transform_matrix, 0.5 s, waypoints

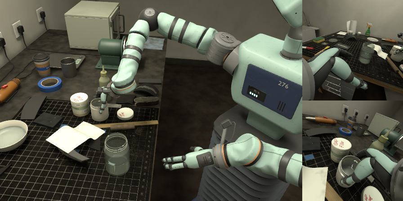R 470 -493 61, 40 -12 -91, -28 -96 0, 63, tips 12 1 105, 18 76 106, 3 78 105. L 445 -52 136, -11 -77 -62, -99 14 0, 81, tips 13 10 103, 18 -89 104, 4 -89 105. Camera 830 256 687, -53 -61 -59, -77 64 3
right matrix: 0.873 -0.282 0.398 0.470 -0.256 -0.959 -0.119 -0.493 0.415 0.001 -0.910 0.061; gripper: 0.063; thumb: 0.012 0.001 0.105; index: 0.018 0.076 0.106; middle: 0.003 0.078 0.105
left matrix: -0.083 -0.991 -0.108 0.445 -0.619 0.136 -0.774 -0.052 0.781 0.003 -0.625 0.136; gripper: 0.081; thumb: 0.013 0.010 0.103; index: 0.018 -0.089 0.104; middle: 0.004 -0.089 0.105

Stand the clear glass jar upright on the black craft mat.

right matrix: 0.873 -0.282 0.398 0.469 -0.257 -0.959 -0.118 -0.494 0.415 0.001 -0.910 0.060; gripper: 0.065; thumb: 0.012 0.000 0.105; index: 0.018 0.078 0.106; middle: 0.003 0.079 0.105
left matrix: -0.083 -0.991 -0.108 0.445 -0.619 0.136 -0.773 -0.052 0.781 0.002 -0.625 0.136; gripper: 0.080; thumb: 0.013 0.011 0.103; index: 0.018 -0.089 0.105
